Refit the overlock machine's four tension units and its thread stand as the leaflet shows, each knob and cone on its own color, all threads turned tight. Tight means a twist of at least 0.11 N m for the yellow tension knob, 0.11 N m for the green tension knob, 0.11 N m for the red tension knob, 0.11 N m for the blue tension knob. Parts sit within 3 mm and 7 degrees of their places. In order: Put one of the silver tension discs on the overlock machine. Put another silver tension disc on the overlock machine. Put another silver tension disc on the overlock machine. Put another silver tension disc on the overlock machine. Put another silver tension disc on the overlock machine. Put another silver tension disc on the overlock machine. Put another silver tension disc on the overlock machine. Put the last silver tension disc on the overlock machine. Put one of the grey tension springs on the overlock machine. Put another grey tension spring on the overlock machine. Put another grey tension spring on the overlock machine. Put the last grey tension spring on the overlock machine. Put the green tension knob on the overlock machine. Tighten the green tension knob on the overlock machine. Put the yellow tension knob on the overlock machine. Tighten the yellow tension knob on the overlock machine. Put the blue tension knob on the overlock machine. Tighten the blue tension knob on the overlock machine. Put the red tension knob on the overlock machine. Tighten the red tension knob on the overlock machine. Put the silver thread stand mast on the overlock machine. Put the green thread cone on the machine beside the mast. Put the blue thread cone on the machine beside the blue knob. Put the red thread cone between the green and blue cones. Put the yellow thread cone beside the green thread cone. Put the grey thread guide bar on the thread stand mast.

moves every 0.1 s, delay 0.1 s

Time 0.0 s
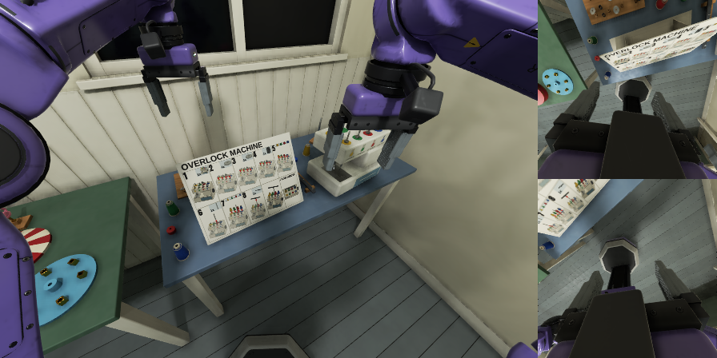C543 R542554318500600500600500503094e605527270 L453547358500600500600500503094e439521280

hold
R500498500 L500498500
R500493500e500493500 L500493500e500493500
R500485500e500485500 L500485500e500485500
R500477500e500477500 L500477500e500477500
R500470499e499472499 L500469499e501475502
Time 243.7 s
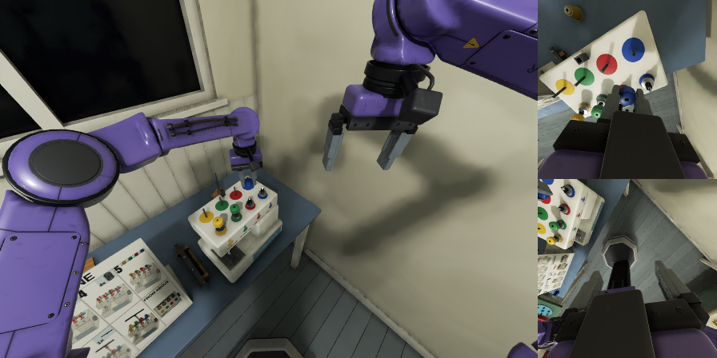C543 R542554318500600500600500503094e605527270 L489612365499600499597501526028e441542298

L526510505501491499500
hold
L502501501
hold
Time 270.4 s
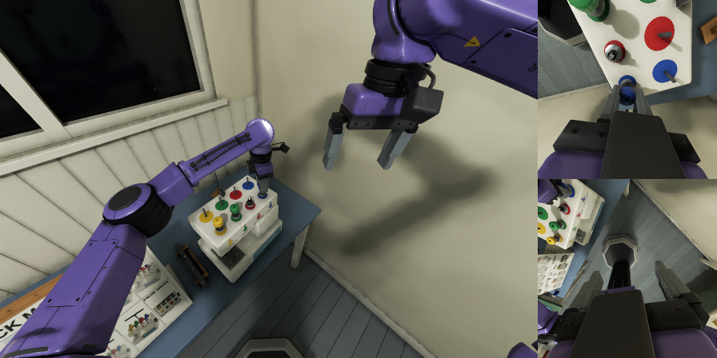C543 R542554318500600500600500503094e605527271 L496619366500600500473500596028e437576308

hold
hold
L500501501500500500513
hold
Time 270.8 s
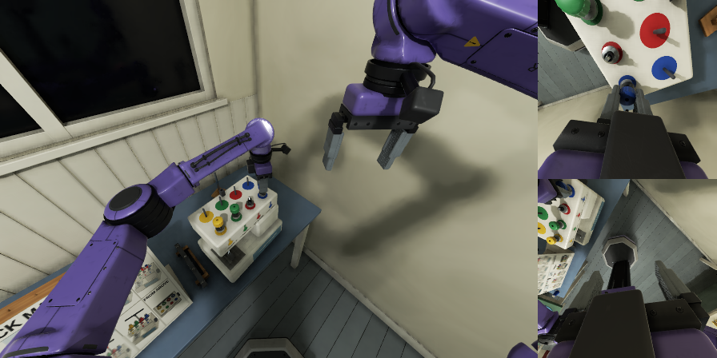C543 R542554318500600500600500503094e605527271 L495619367500600500475500597041e437576308

hold
hold
L500500499501496500500
L500500499500477500500
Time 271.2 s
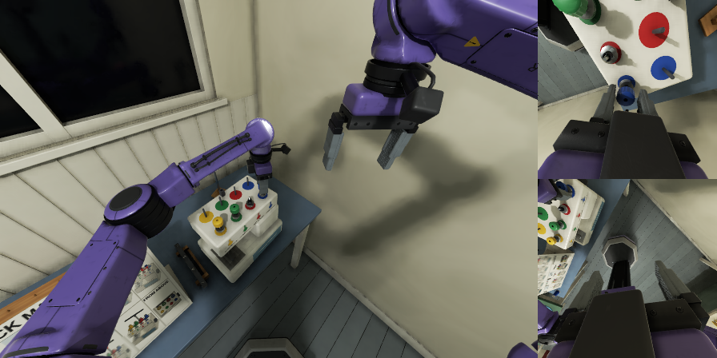C543 R542554318500600500600500503094e605527270 L496619366500600500475500597041e437576307

L500500500500455500500e498492499
L500499500500437500500
L500499500500431500500e499486499
L500499500500429500500
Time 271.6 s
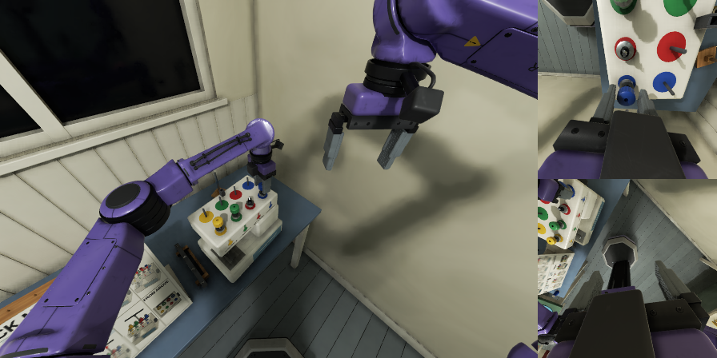C543 R542554318500600500600500503094e605527270 L496619366500600500425500566041e436572307

L500500500500429500500e501487499
L500500500500429500500
L500500499500429500500
L500499500500429500500e502485498
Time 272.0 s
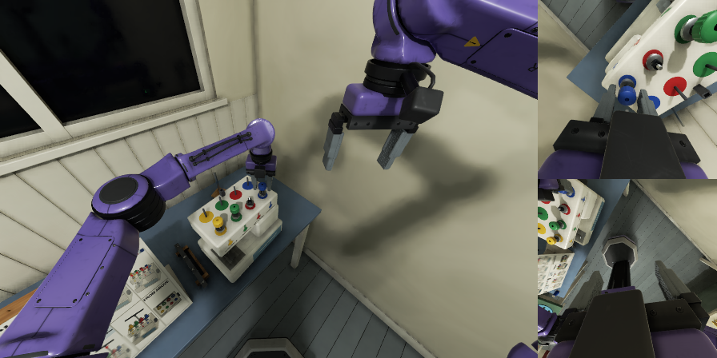C543 R542554318500600500600500503094e605527270 L496619366500600500400500491041e436567307

L500499500500429500500
L500499500500429500500
L499500500500429500500e503486497
L500499500500429500500
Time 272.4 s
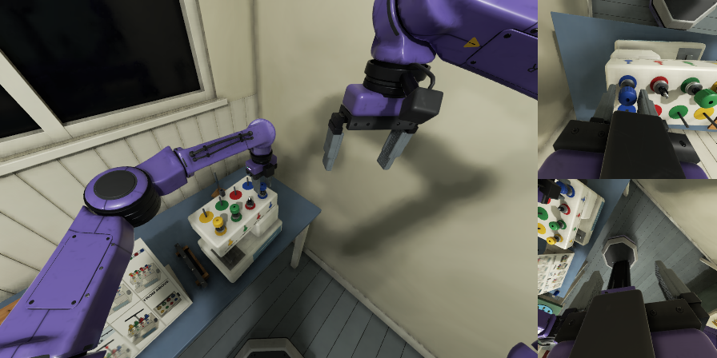C543 R542554318500600500600500503094e605527270 L496619366500600500439500421041e437562306

L500500500500429500500
L500500499500429500500e505485496
L500500499500429500500
L500499499500429500500
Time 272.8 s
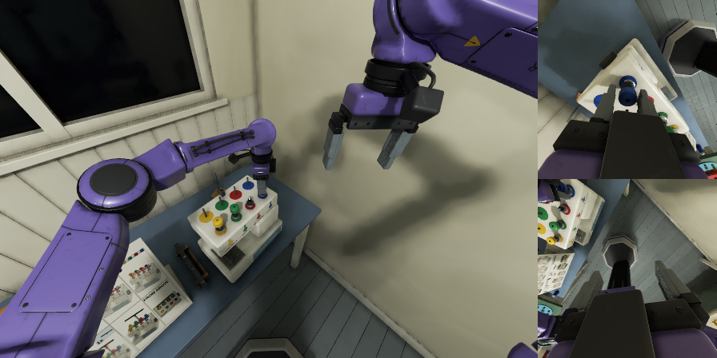C543 R542554318500600500600500503094e605527270 L496619366500600500516500401041e439557304

L500499500500429500500e508487496
L500499500500429500500
L500500500500429499500
L500500500500429499500
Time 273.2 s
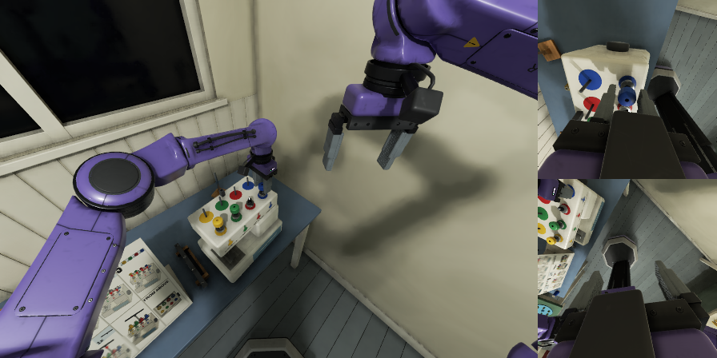C543 R542554318500600500600500503094e605527270 L496619366500600500583500444041e442552303

L500500500500429499500e510487494
L500499500500429500500
L500499500500429500500
L500499500500429500500e512489494
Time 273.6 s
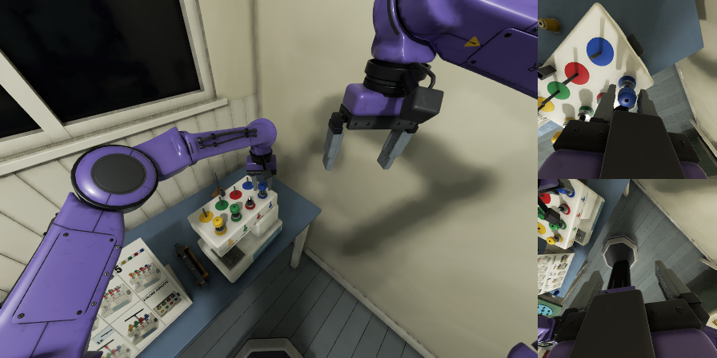C543 R542554318500600500600500503094e605527270 L496619366500600500597500523041e446547301

L500499500500430500500
L499500500500430500500
L500500500500433500500
L500500500500451500500
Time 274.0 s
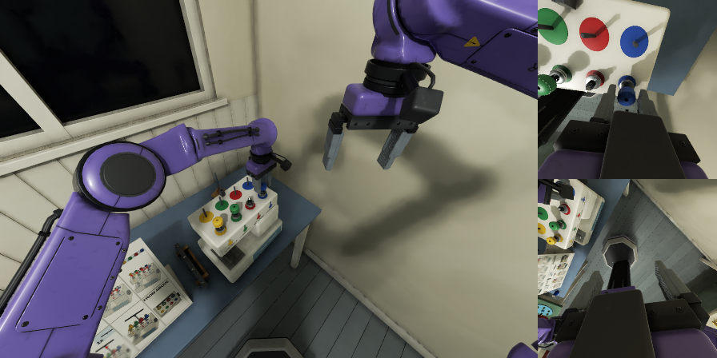C543 R542554318500600500600500503094e605527270 L496619366500600500551500586041e451544298

hold
hold
L499500500500499500460
hold
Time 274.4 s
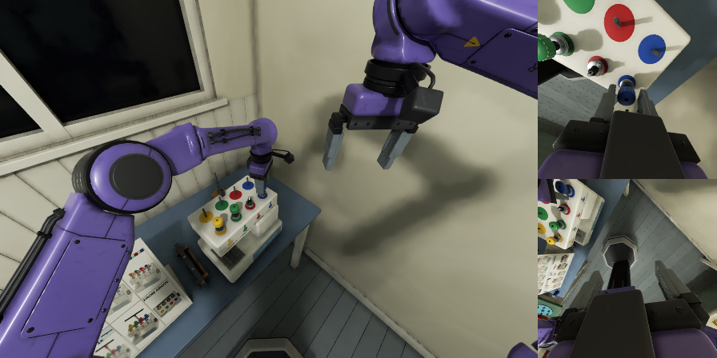C543 R542554318500600500600500503094e605527270 L496619366500600500530500595035e452543298

hold
hold
L500500501500503500500
L500500501500520500500e492504503
L500500501500539499500
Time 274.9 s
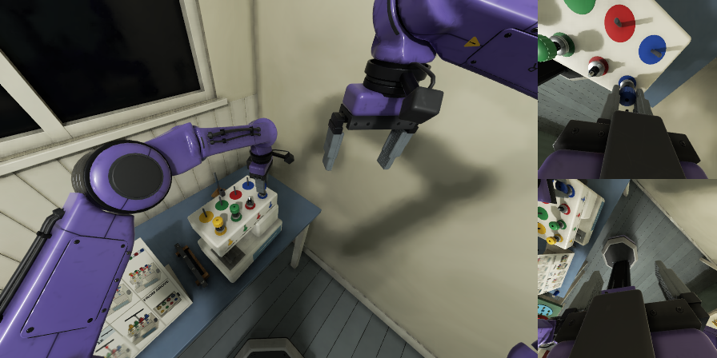C543 R542554318500600500600500503094e605527270 L496619366500600500532500595028e452543298

L500500501500555499500
L500500501500560499500
L500500501500562500500
L500500501500562500500e487511507
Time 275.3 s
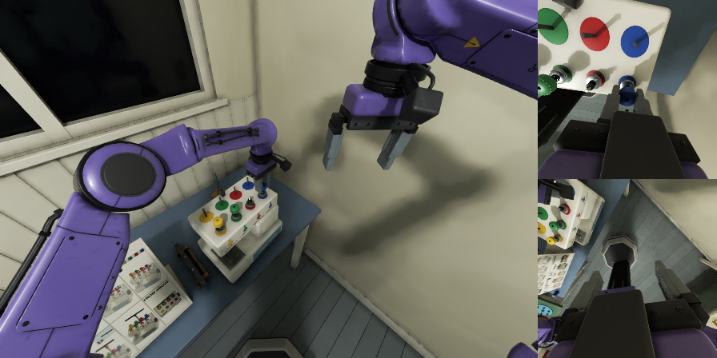C543 R542554318500600500600500503094e605527270 L496619366500600500579500561028e448546300

L500500501500563500500
L500500501500563500500
L500500501500563500500
L500500501500562500500e489513505
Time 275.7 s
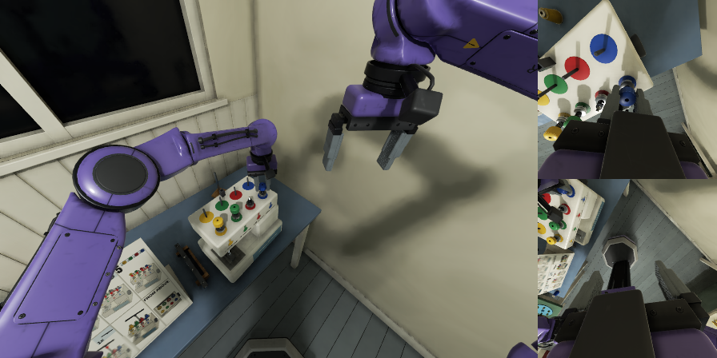C543 R542554318500600500600500503094e605527270 L496620366500600500600500494028e444550302

L500500501500562500500
L500500501500562500500
L500500501500562500500
L500500501500562500500e492515505
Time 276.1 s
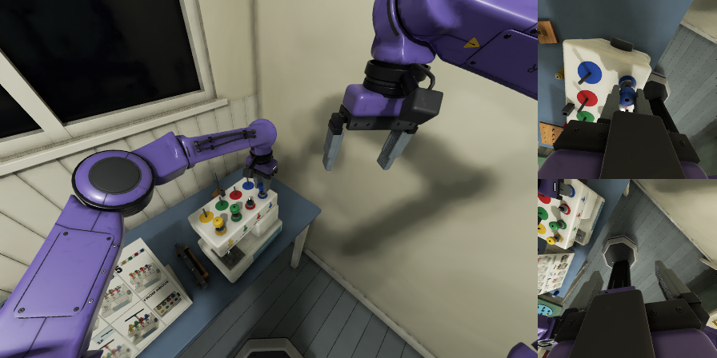C543 R542554318500600500600500503094e605527270 L496620366500600500572500430028e441553304

L500500501500559500500
L500500501500555500500
L500500501500548500500
L500500501500541500500
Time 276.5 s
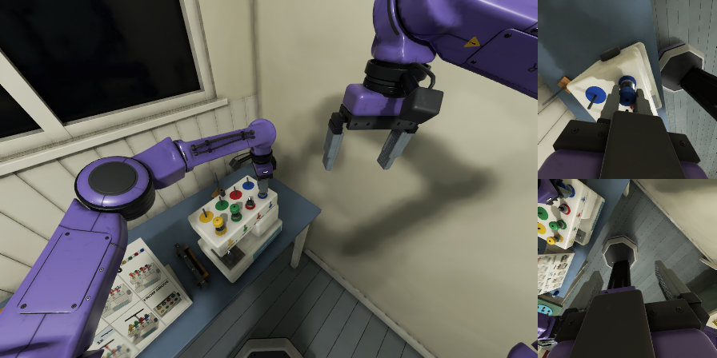C543 R542554318500600500600500503094e605527270 L496619366500600500513500401028e439557305

L500500501500533500500e497509503
L500500501500526500500
L500500501500517500500
hold
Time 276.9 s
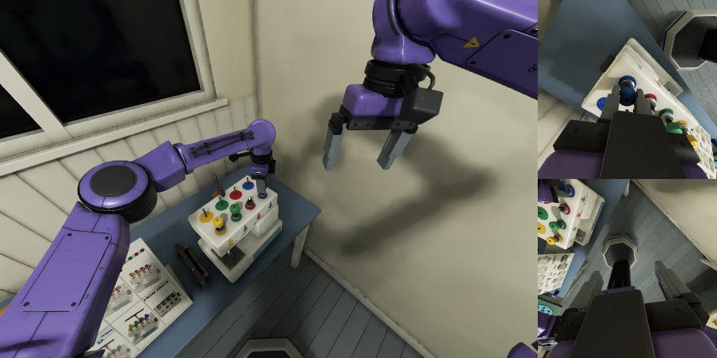C543 R542554318500600500600500503094e605527271 L496620366500600500477500403028e438560306

hold
hold
hold
L500500501500501500514
hold
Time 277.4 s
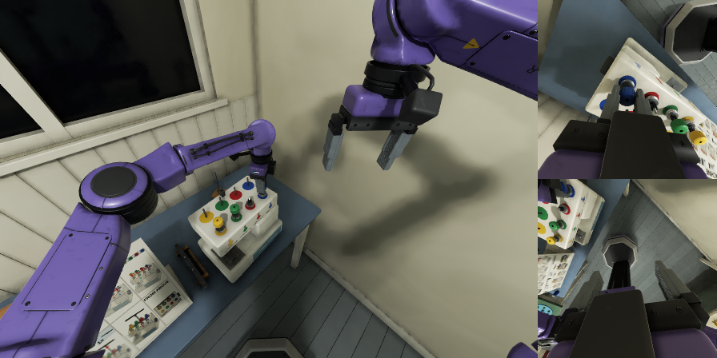C543 R542554318500600500600500503094e605527271 L496620366500600500472500404028e438560306

hold
hold
L500493499
L500480499
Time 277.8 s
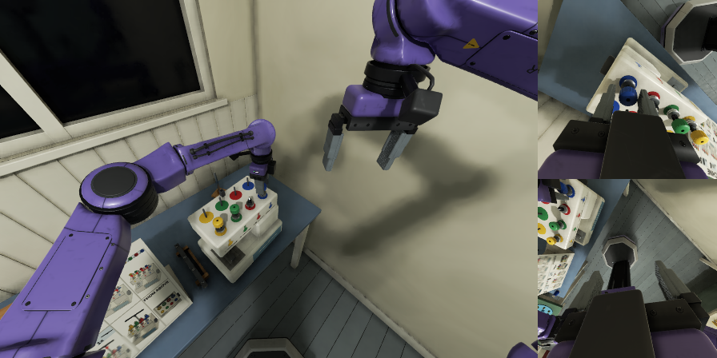C543 R542554318500600500600500503094e605527270 L496620366500600500471500404042e438560305

L500469500
L500463499
L500469499
hold
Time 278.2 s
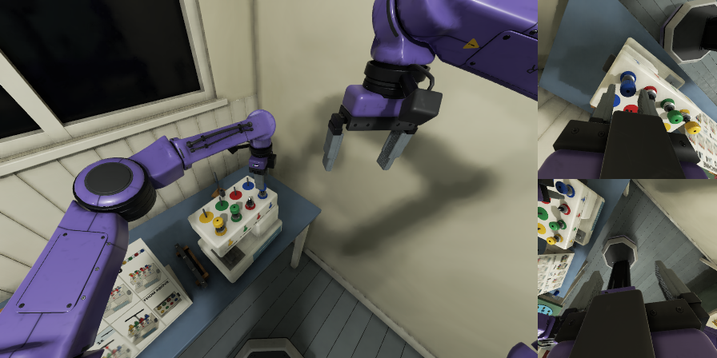C543 R542554318500600500600500503094e605527270 L496610366500600500471500404042e439555304

hold
L500499500
hold
hold
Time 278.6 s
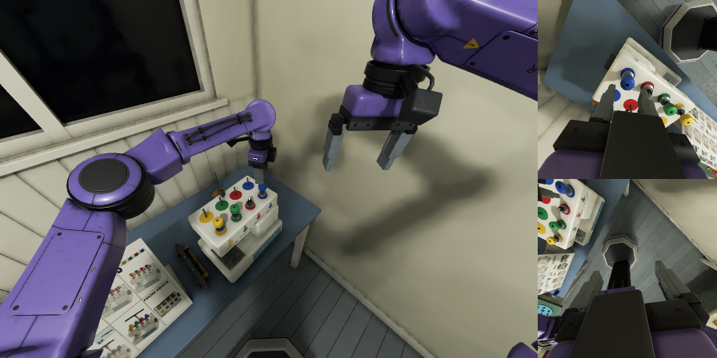C543 R542554318500600500600500503094e605527270 L496607366500600500471500404042e439554304

hold
B500500506
B500500516
B500500530
L497500500 B500500542
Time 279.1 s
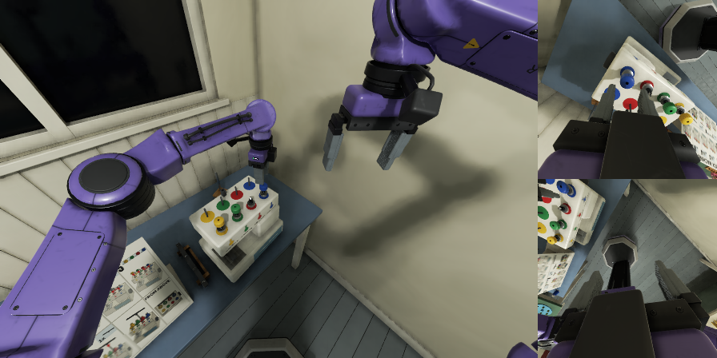C543 R541554318500600500600500503094e604527272 L495607366500600500471500404042e438554303

R497500500 B500500553
L497500500 B500500562
R498500500 B500500570
L499500500 B500500577
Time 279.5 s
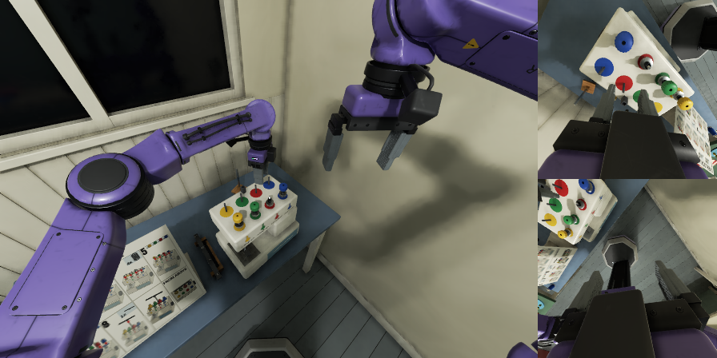C543 R541554318500600500600500503094e603527273 L495607366500600500471500404042e437554302

B500500581
B500500584
B500500585
B500500585
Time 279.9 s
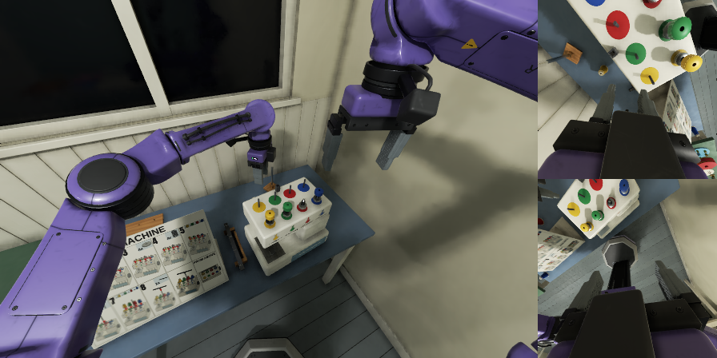C543 R541554318500600500600500503094e603527273 L495607366500600500471500404042e436554302

B500500582
B500500577
B500500570
B500500562
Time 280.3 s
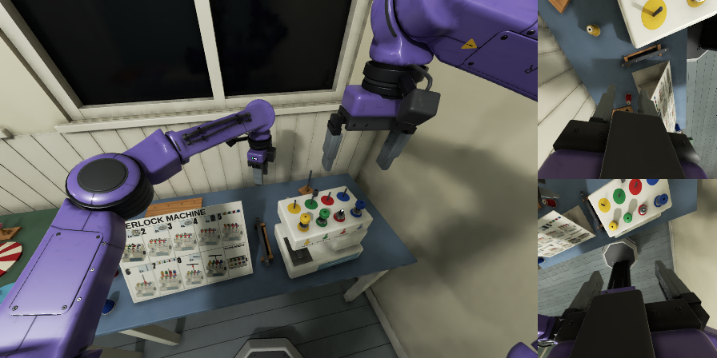C543 R541554318500600500600500503094e604527273 L495607366500600500471500404042e437554302

B500500552
B500500541
B500500529
L502499500 B500500517
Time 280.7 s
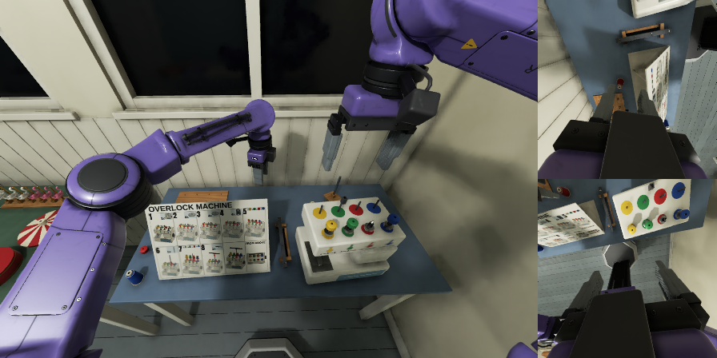C543 R541554318500600500600500503094e605527271 L495607366500600500471500404042e438554303

R502500499 L503499500
hold
hold
hold
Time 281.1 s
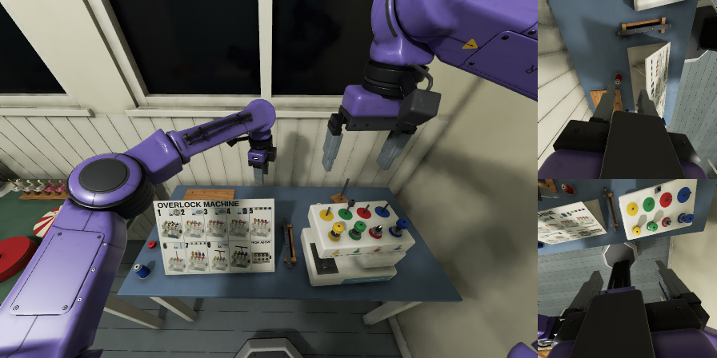C543 R541554318500600500600500503094e605527270 L496607366500600500471500404042e439554304

hold
hold
L487499497500496500500
L473499495500492500500
